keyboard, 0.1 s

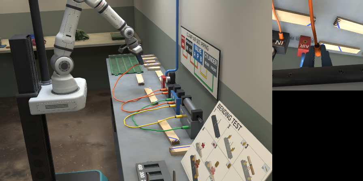R 9 560 1937, 35 92 18, -46 -1 89, 13. Base. Camera 755, -2 36 93, 100 4 0

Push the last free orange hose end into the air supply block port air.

> d12 f23 s2 e4 x13
